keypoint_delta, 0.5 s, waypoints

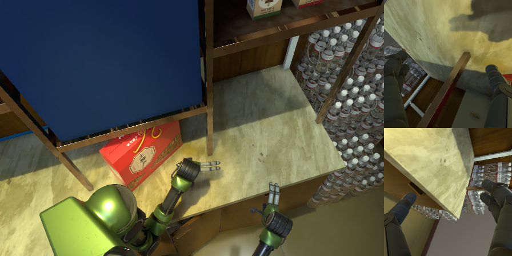R 258 1400 464, 11 49 86, 23 -86 46, 104, tips 0 -61 145, 12 60 146, -12 60 146. L -18 1410 617, 53 75 40, -85 47 24, 126, tips 0 72 146, 12 -71 147, -12 -71 147. Camera 1571, -4 86 50, 100 5 0

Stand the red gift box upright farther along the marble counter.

R500592500499505498501497502t500500500i500500500m500500500 L500592500505498498497502500t500500500i500500500m500500500
